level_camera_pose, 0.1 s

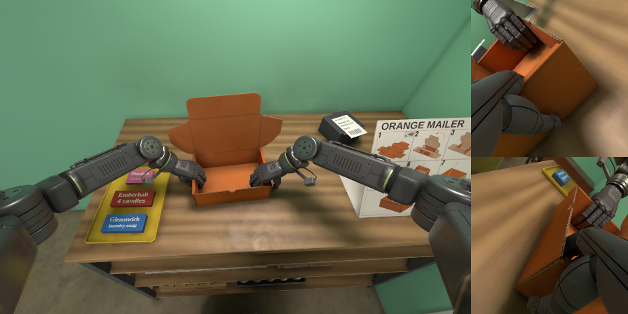R 94 595 372, -6 100 -1, -100 -6 -7, 42, tips 13 12 104, 18 66 105, 4 66 106, -10 67 102, -23 69 92. L -140 610 392, 7 100 0, -100 7 -3, 5, tips 13 -41 104, 17 -59 105, 3 -58 105, -11 -57 102, -23 -71 92. Base. Head -3 49. Camera 630, 0 76 65, 100 0 0
R523649343494600499400494493042t500500500i500500500m500500500r500500500l500500500 L465652348507600500400507497005t500500500i500500500m500500500r500500500l500500500 B500500500 E500500

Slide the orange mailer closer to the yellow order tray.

R524636344494600499400494494042r500501500l500500501 L465653348507600500400507497000t501487494i500504499m500505498r500501500l500499500
